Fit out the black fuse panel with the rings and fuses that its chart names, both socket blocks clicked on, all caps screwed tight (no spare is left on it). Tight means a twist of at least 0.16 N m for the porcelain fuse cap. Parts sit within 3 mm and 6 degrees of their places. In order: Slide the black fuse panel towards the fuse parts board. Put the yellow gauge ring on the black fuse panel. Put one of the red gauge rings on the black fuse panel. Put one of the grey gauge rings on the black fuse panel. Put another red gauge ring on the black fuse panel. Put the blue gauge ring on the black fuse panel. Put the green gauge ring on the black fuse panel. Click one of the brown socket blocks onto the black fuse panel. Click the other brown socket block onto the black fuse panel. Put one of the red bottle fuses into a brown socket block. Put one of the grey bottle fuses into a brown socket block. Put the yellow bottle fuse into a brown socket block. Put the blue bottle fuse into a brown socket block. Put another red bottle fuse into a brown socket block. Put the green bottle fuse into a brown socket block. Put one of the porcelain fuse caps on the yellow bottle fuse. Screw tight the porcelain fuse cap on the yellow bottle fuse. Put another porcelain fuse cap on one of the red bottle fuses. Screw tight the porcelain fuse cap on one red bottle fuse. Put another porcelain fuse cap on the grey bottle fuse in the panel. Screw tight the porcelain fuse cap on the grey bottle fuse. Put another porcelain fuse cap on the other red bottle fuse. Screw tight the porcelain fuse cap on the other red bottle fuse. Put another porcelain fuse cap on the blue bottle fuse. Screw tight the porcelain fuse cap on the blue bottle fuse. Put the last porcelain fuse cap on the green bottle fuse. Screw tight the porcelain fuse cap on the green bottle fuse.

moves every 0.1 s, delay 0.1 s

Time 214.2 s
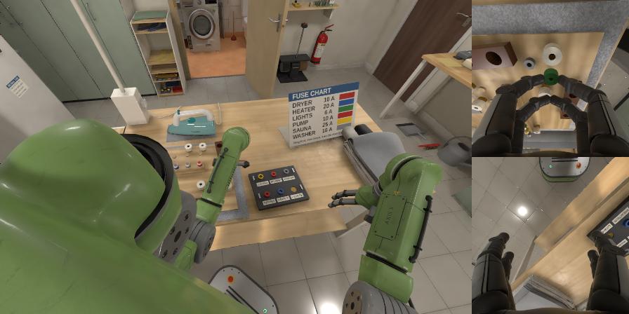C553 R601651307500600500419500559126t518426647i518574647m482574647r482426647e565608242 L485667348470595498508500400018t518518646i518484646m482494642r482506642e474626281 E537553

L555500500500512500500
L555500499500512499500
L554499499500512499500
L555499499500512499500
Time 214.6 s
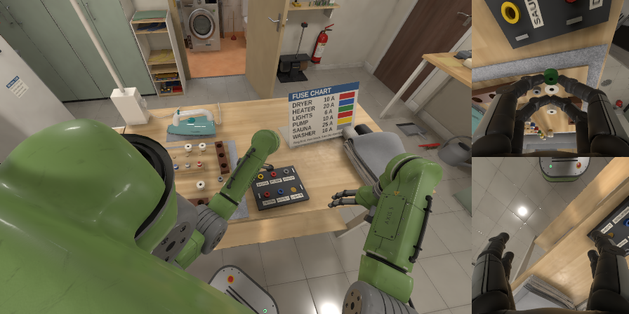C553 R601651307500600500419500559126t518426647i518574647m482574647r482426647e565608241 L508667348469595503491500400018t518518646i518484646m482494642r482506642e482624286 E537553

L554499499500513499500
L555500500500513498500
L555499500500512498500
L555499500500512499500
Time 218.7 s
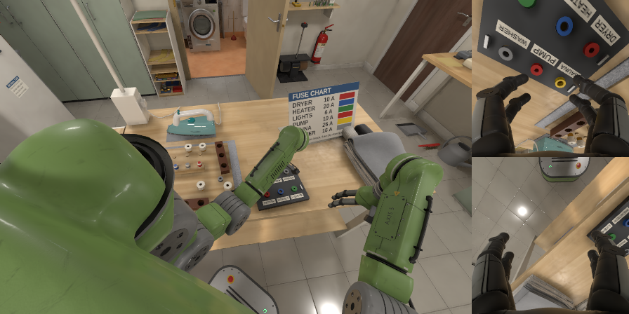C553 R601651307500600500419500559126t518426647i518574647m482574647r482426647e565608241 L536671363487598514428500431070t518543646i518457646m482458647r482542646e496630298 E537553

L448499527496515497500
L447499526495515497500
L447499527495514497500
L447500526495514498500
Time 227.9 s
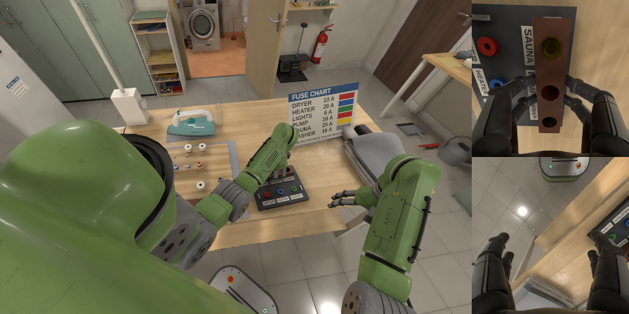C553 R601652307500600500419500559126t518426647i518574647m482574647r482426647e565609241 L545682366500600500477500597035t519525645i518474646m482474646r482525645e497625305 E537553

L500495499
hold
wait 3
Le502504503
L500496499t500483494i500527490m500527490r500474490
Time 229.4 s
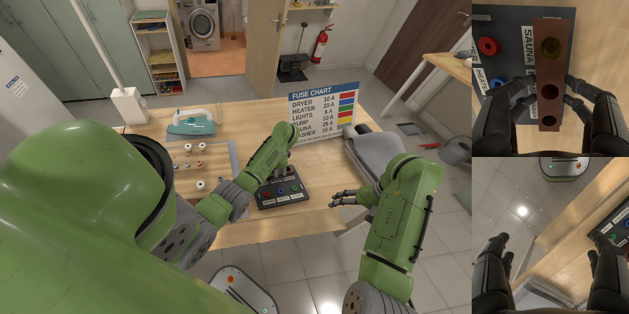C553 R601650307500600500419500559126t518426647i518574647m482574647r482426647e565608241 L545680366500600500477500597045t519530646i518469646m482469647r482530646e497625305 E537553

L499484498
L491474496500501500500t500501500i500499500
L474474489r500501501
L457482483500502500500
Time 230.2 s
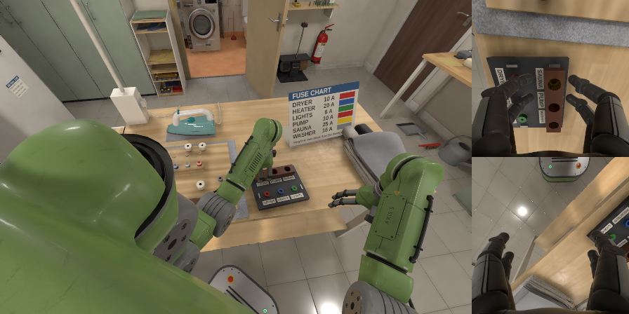C553 R601650307500600500419500559126t518426647i518574647m482574647r482426647e565608241 L525670359501600501480499598056t519536646i518464646m482464646r482536647e485626294 E537553

L445501481499502501500
L444501481499502501500
L443501483499502501500
L441501485500502502500
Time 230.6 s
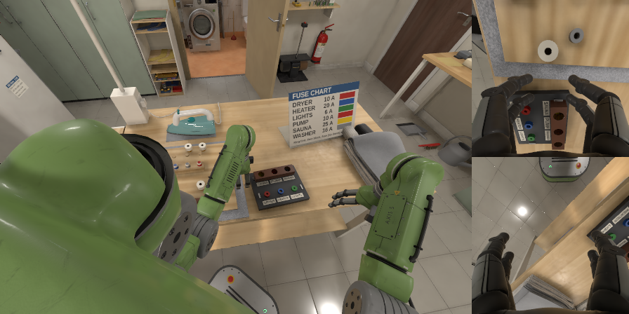C553 R601650307500600500419500559126t518426647i518574647m482574647r482426647e565608241 L503670351501600501483500599056t519536646i518464646m482464646r482536647e474627281 E537553

L441501489500502502500
L441500492499502501500
L441501493499502501500
L500500499500500500500
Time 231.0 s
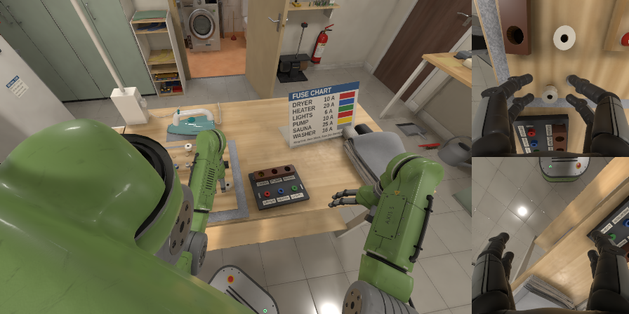C553 R601650307500600500419500559126t518426647i518574647m482574647r482426647e566608242 L479670346501600500486500599056t519536646i518464646m482464646r482536647e470626272 E537553

hold
hold
L500500499
hold
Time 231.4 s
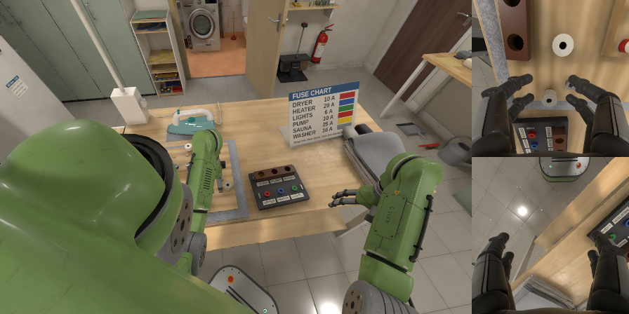C553 R601650307500600500419500559126t518426647i518574647m482574647r482426647e565608241 L479670346501600500486500599056t519536646i518464646m482464646r482536647e470626272 E537553

hold
R503496494500501500500 L503497499500504500500
R510491488500504500500 L509493499500511500500
R521488478500508500500 L518492500500520500500
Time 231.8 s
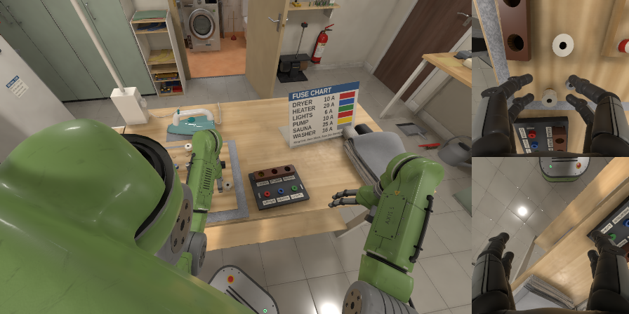C553 R601650306500600500420500560126t518426647i518574647m482574647r482426647e566608241 L480670346501600500487500599056t519536646i518464646m482464646r482536647e470626272 E537553

R531488468500511500500 L527494500500529500500
R537489461500513500500 L533497500500534500500
R539490458500514500500 L534499500501535500500
R540491458500515500500 L530500500501532500500
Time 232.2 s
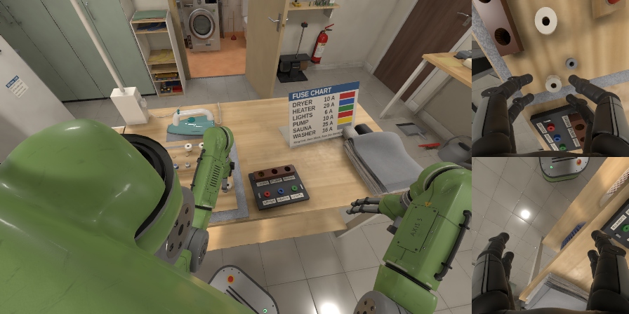C553 R613645295500600500429500570126t518426647i518574647m482574647r482426647e568605236 L489668347501600499524501597056t519536646i518464646m482464646r482536647e471623274 E537553

R539492458499516500500 L525502500501527500500
R539492459499516500500 L517502500500517500500
R539492458499516500500 L508501499500508500500
R539493458499515500500
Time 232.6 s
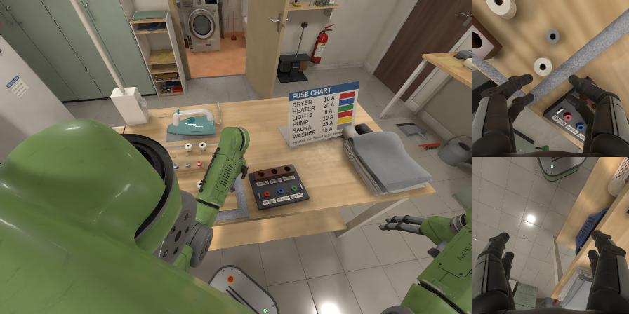C553 R629642278499600501446499584126t518426647i518574647m482574647r482426647e573603231 L500668347499600500558500581056t519536646i518464646m482464646r482536647e472622278 E537553

R539493458499514499500
R535494463500513499500
R528495470500510499500
R517496481500506499500
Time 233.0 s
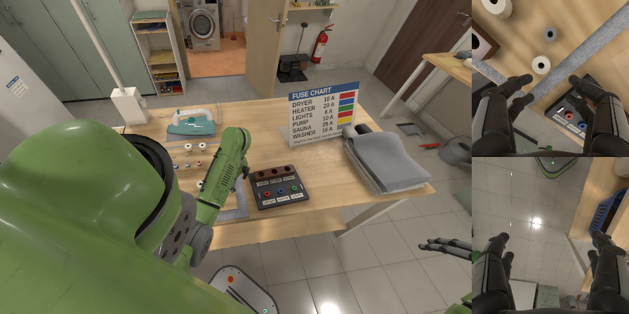C553 R645639262499600501464499593126t518426647i518574647m482574647r482426647e581601228 L500668347500600500560500580056t519536646i518464646m482464646r482536647e472622278 E537553

R507498491
hold
hold
hold
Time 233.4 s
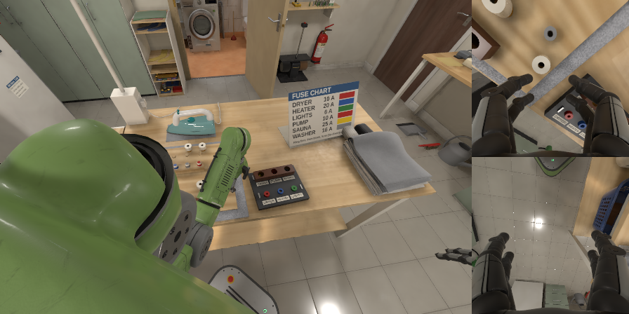C553 R650639257499600501469499595126t518426647i518574647m482574647r482426647e584600227 L500668347500600500560500580056t519536646i518464646m482464646r482536647e472622278 E537553

hold
hold
R498499499
hold
hold
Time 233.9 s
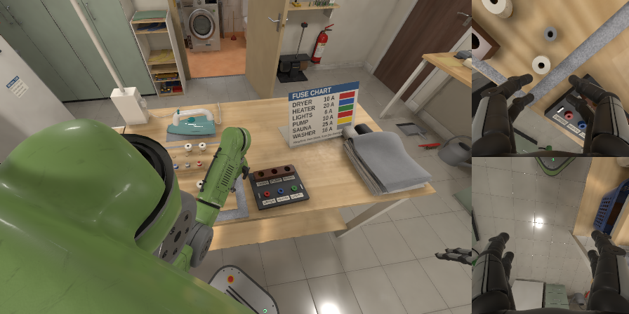C553 R650639257500600500469499595126t518426647i518574647m482574647r482426647e583600227 L500668347500600500560500580056t519536646i518464646m482464646r482536647e472622277 E537553

hold
B500500501
B501497507
B504493518
B507487531
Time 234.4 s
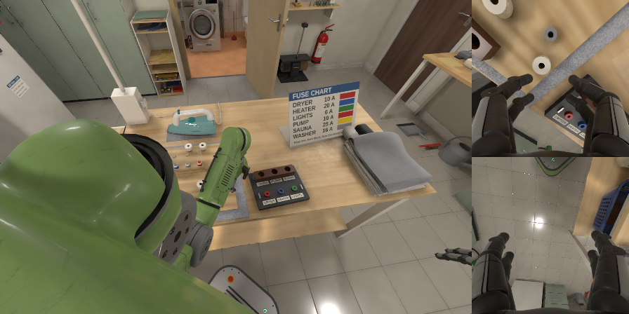C553 R650638257500600500469500595126t518426647i518574647m482574647r482426647e584600227 L500668347500600500560500580056t519536646i518464646m482464646r482536647e473622277 E537553

B510483543
B512479554
B514475563
B516472571
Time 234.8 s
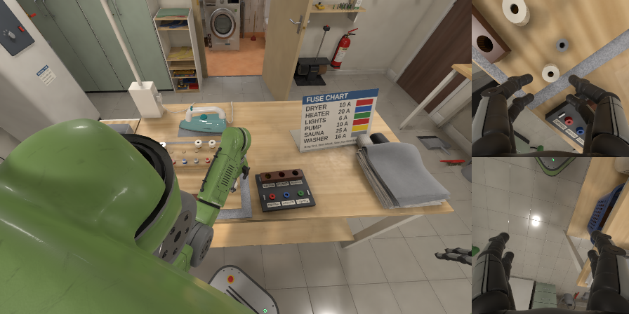C553 R650638258500600501469499595126t518426647i518574647m482574647r482426647e584601227 L501668347500600500560500580056t519536646i518464646m482464646r482536647e473622278 E537553

B517470577
B518469580
B519468582
B519469581
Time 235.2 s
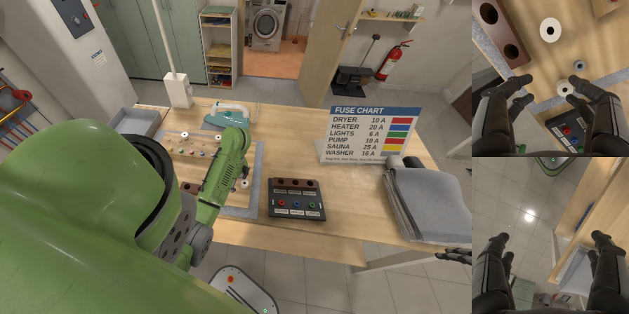C553 R650638258500600500469499595126t518426647i518574647m482574647r482426647e584600227 L500668347500600500560500580056t519536646i518464646m482464646r482536647e472622278 E537553

R499499500 B519470580
B517472575
B515474568
B513477559
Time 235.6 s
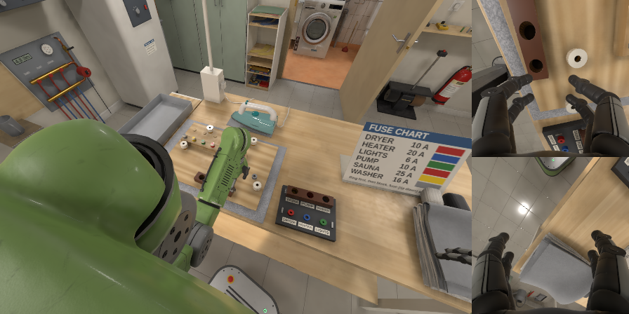C553 R650639258500600500469500595126t518426647i518574647m482574647r482426647e583600227 L500668347500600500560500580056t519536646i518464646m482464646r482536647e472622278 E537553

B511480549
B508485538
B505490526
B503495513
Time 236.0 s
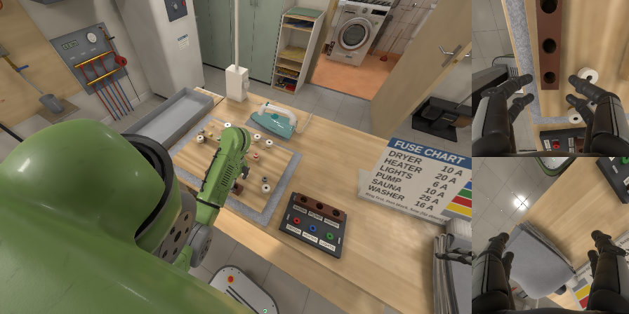C553 R650638257500600500469500595126t518426647i518574647m482574647r482426647e583600227 L500668347500600500560500580056t519536646i518464646m482464646r482536647e472622277 E537553

hold
hold
hold
hold
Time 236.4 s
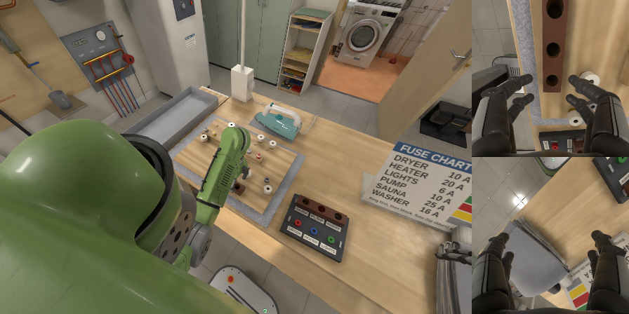C553 R650638257500600500469500595126t518426647i518574647m482574647r482426647e583600227 L500668347500600500560500580056t519536646i518464646m482464646r482536647e472622277 E537553

hold
L504510499
L507521499
L505528500
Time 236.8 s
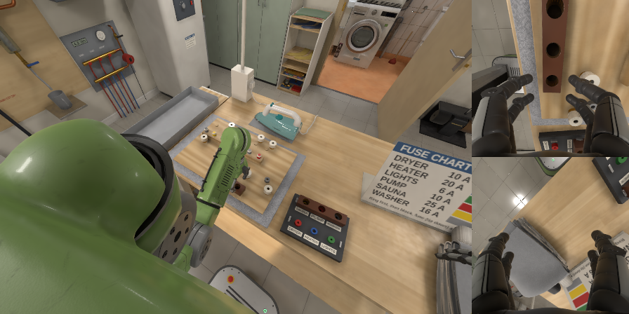C553 R650638257500600500469499595126t518426647i518574647m482574647r482426647e583600227 L501670347500600500560500580056t519536646i518464646m482464646r482536647e472623278 E537553

L500528500
L499522499
L499514499
L499507499
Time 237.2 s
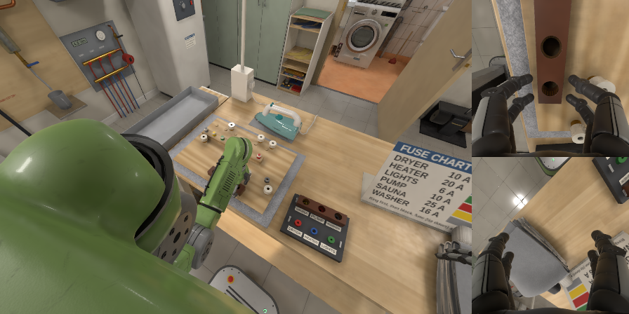C553 R650638257500600500469500595126t518426647i518574647m482574647r482426647e583600227 L502681347499600500560501580056t519536646i518464646m482464646r482536647e472628277 E537553

hold
hold
hold
Lt500495500i500505500m500506500r500494500
Lt500489500i500511500m500511500r500489500
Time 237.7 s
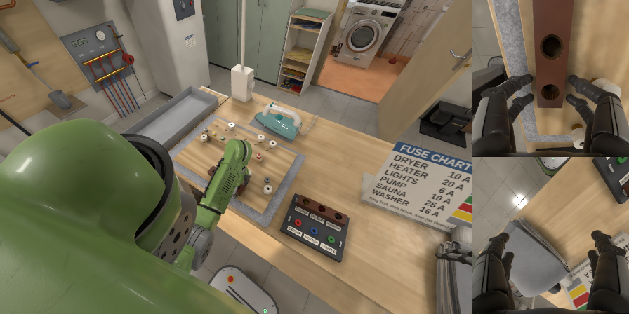C553 R650638257500600500469499595126t518426647i518574647m482574647r482426647e583600227 L502682347500600500560500580056t519536646i518464646m482464646r482536647e472629277 E537553

Lt500488500i500512500m500512500r500488500
Lt500496499i500506499m500506499r500493498
Lt500487496i500520494m500520494r500479493
Lt500475490i500535485m500535484r500465484
Lt500470487i500542479m500542478r500458478
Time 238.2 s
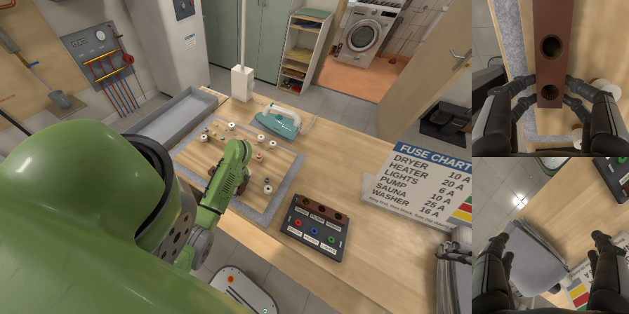C553 R650638257500600500469500595126t518426647i518574647m482574647r482426647e583600227 L502683347500600500560500580036t519526646i518474646m482474646r482526646e472629277 E537553

hold
L501493499i500540480m500541480r500459480
L504484497t500472488m500540480r500460480
L514477490
L528475481500498500500
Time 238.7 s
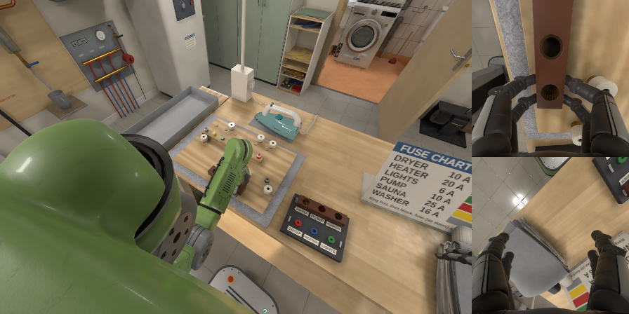C553 R650638257500600500469500595126t518426647i518574647m482574647r482426647e583600227 L503680347500600500560500580035t519525646i518474646m482474646r482525646e472628277 E537553

L539479474
L545485471500498500500
L547490470500497500500
L548494469
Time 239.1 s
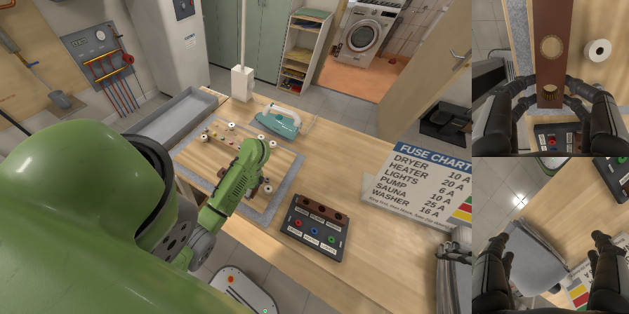C553 R650638257500600500469500595126t518426647i518574647m482574647r482426647e583600227 L517672338500600500558500581035t519525646i518474646m482474646r482525646e474626276 E537553

L547497469499497499500
L547498469500497499500
L547498469500497499500
L548499469500498500500
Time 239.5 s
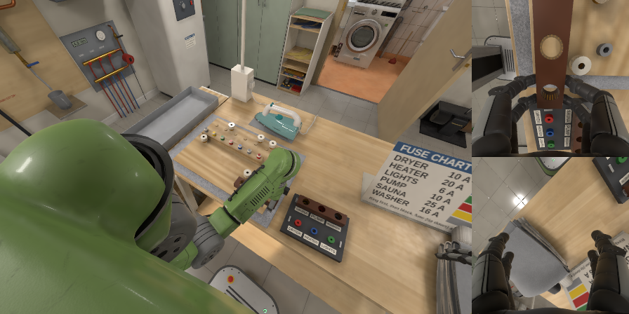C553 R650638257500600500469500595126t518426647i518574647m482574647r482426647e583600227 L537670326500600500554500584035t519525646i518474646m482474646r482525646e479626278 E537553

L547499469499498500500
L548500469499497499500
L547500469500497499500t500473488i500539481m500539481r500461481
L547501469500498499500
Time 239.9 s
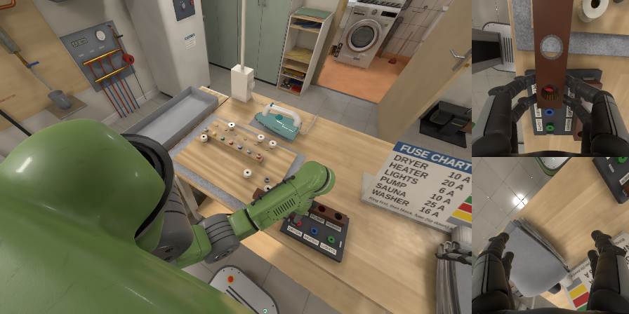C553 R650638257500600500469500595126t518426647i518574647m482574647r482426647e583600227 L557670314499600500551500586035t519525646i518474646m482474646r482525646e490626280 E537553

L542503472500498499500
L534505478
L522504486t500472488i500540480m500540480r500460480
L509501494
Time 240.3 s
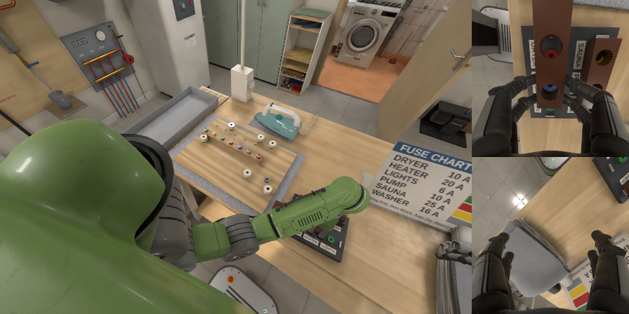C553 R650638257500600500469500595126t518426647i518574647m482574647r482426647e583600227 L574672303499600500549500587035t519525646i518474646m482474646r482525646e502626280 E537553

hold
L498499500
hold
hold
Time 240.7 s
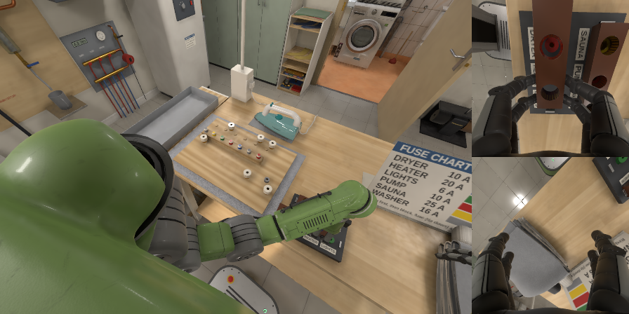C553 R649638257500600500469499595126t518426647i518574647m482574647r482426647e583600227 L577673301500600500549500587035t519525646i518474646m482474646r482525646e504626280 E537553

L499508501501499502500
L498516503502499503500
L497514502
L498505501501500501500
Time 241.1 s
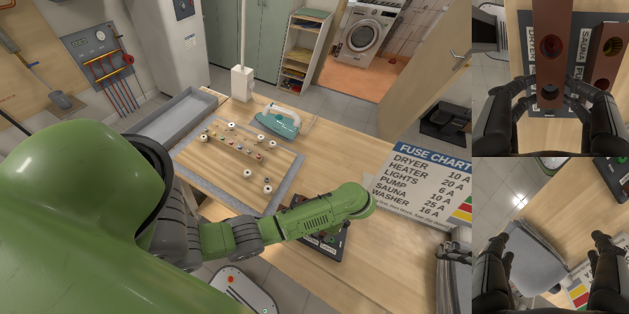C553 R650638257500600501469499595126t518426647i518574647m482574647r482426647e583600227 L577676302498600501548500588035t519525646i518474646m482474646r482525646e505627280 E537553

hold
hold
hold
hold
